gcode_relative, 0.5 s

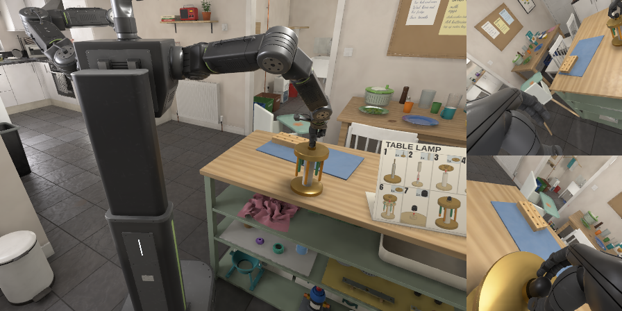R 130 -655 1041, -1 0 -100, 96 -29 -1, 28, tips 12 19 105, 20 59 105, 6 59 105, -8 34 54, -18 33 49. L 479 123 1332, -1 -2 -100, -46 89 -1, 37, tips 12 -14 105, 19 -64 105, 5 -64 105, -8 -34 55, -18 -33 50. Base. Camera -842 -379 1476, 89 4 -45, 4 -100 -1

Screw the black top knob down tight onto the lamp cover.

T1 G91 G1 X-0.5 Y-0.4 Z-0.5 A0.0 B0.1 C49.6 S21.3
T1 M100 (thumb) 0.2 5.2 0.0
T1 M100 (index) 0.0 -3.9 0.0
T1 M100 (middle) -1.0 -3.3 0.1
T1 M100 (ring) 0.0 0.1 1.3
T1 M100 (little) 0.8 0.0 0.9
T2 G91 G1 X0.3 Y-0.3 Z-0.1 A0.0 B0.0 C0.0 S37.2
